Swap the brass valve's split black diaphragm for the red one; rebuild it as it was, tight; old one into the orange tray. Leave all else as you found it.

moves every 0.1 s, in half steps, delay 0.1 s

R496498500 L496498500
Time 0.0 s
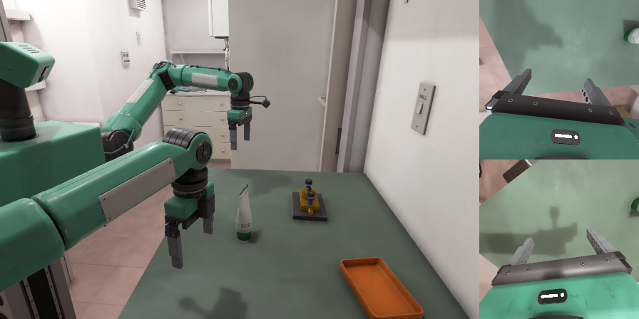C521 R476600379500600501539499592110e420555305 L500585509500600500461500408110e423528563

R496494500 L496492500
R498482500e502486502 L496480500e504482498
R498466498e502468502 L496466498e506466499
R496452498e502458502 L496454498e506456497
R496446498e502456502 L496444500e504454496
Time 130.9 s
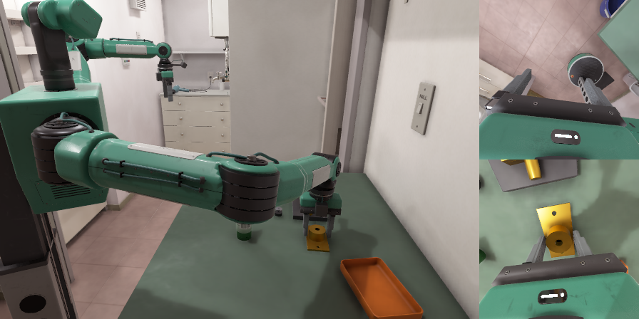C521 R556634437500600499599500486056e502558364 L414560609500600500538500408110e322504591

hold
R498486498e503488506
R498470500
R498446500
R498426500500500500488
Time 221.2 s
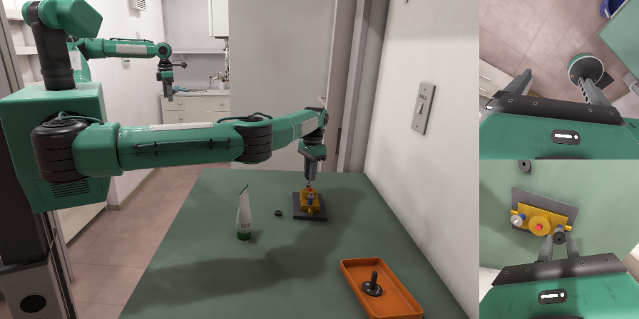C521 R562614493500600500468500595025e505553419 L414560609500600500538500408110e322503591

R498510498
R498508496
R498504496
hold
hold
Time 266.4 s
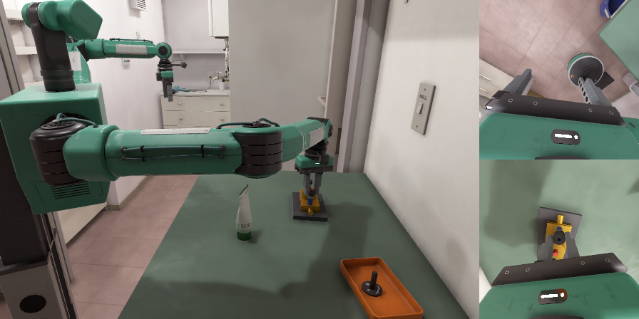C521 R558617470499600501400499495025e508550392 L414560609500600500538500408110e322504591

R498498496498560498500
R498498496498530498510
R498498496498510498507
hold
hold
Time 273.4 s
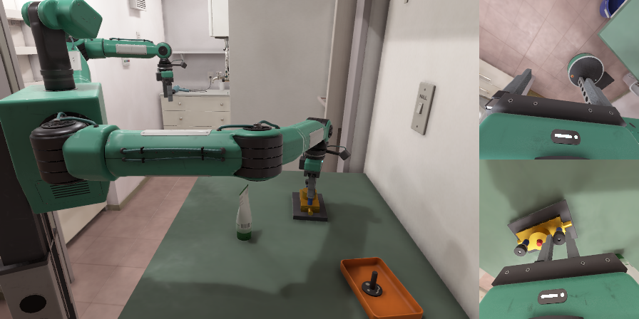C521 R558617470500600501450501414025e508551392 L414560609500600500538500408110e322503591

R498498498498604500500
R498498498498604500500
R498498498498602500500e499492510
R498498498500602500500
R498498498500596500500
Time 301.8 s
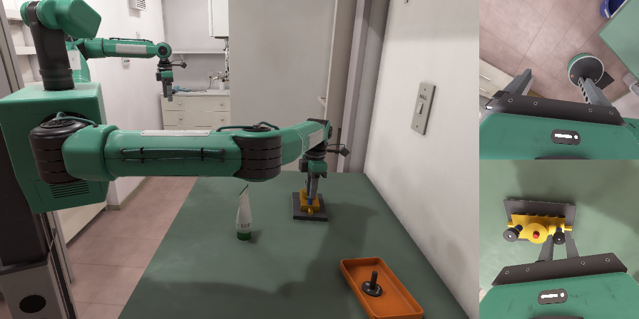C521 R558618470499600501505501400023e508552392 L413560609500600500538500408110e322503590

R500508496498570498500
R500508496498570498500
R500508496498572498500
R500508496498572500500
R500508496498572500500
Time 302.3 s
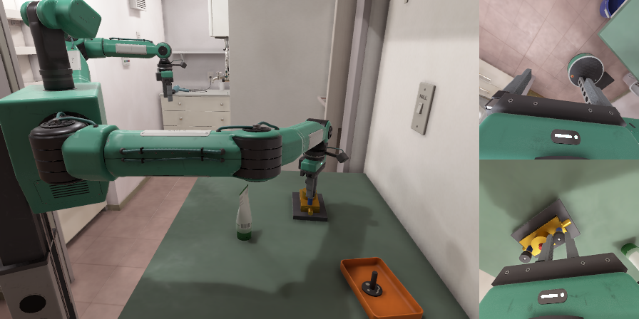C521 R558618470500600501437500422023e508552392 L413560609500600500538500408110e322503590

R500508496498572500500
R500508496498572500500
R500508496500574500500e499496506 Le504502502
R498508496500570500500
R498508496500546500500
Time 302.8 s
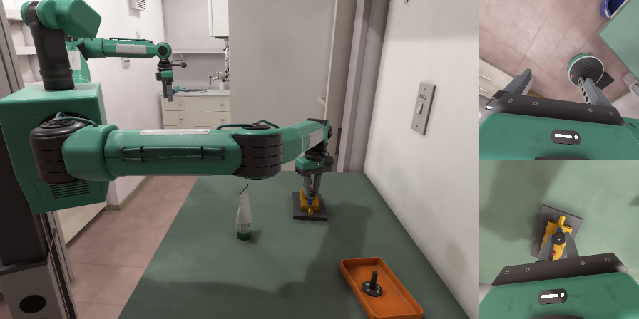C521 R558618470500600500403500474023e508551392 L413560609500600500538500408110e322503591

hold
hold
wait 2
R498504496500506500500
R498500496500506500510
hold
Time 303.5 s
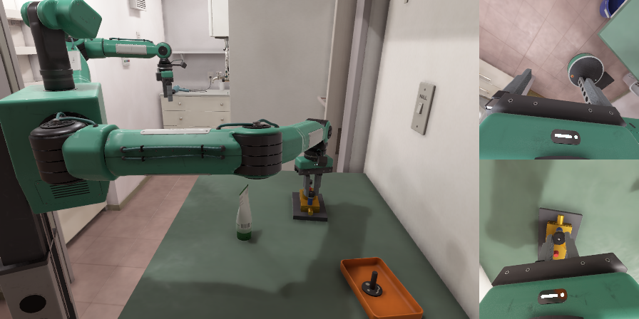C521 R558618470500600500402500481023e508551392 L414560609500600500538500408110e322503590

hold
hold
hold
hold
hold
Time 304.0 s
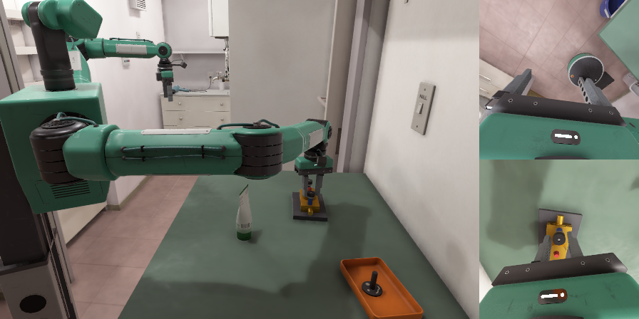C521 R558618470500600500401500483033e508550392 L414560609500600500538500408110e322503590

R500488498
R498474498
R498454498
R494438495500500500540
R485424490500500500540
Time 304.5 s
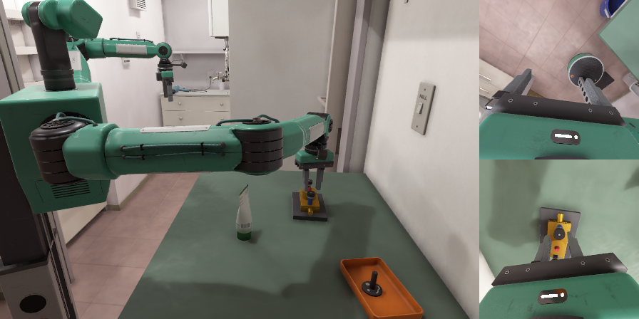C521 R558611470500600500401500483037e508548392 L414560609500600500538500408110e322503590

R471418485500500500532
R458422479
R446432474
R446446474
R456458479
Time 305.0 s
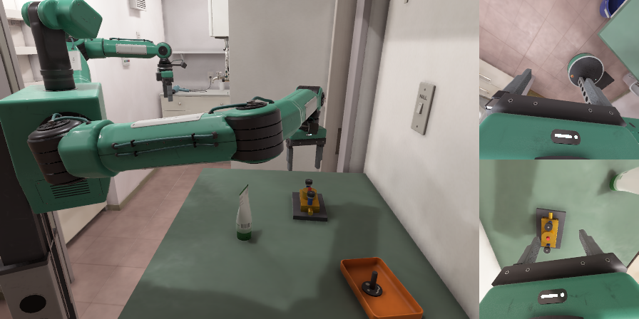C521 R546590465500600500401500483080e505537381 L414560609500600500538500408110e322503590

R471472485
R481484490
R488490495
R494494495
hold
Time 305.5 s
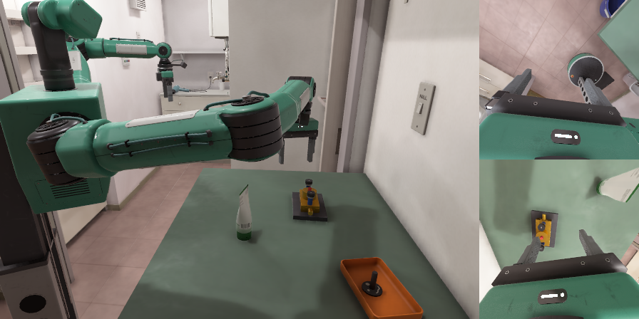C521 R542585464500600500401500483080e505535378 L414560609500600500538500408110e322503590

hold
hold
hold
hold
hold
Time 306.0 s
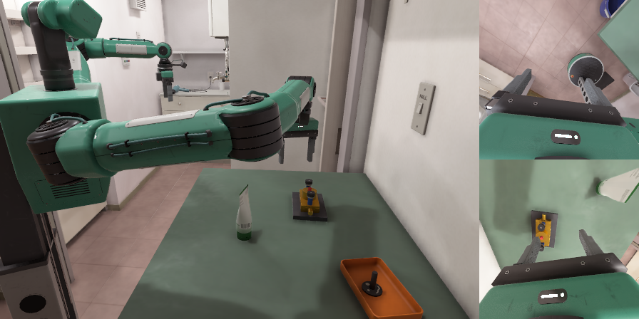C521 R542585463500600500401500483080e504535378 L414560609500600500538500408110e322503590

hold
hold
hold
hold
hold
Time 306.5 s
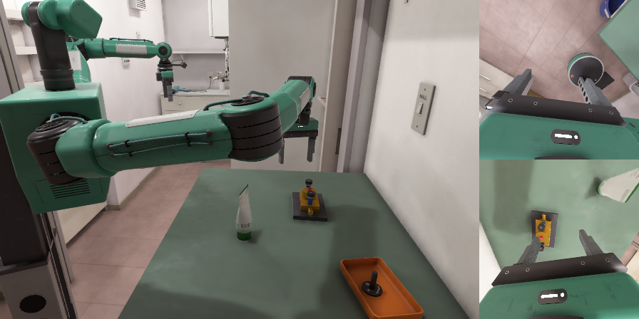C521 R542585463500600500401500483080e505535378 L414560609500600500538500408110e322503590

done
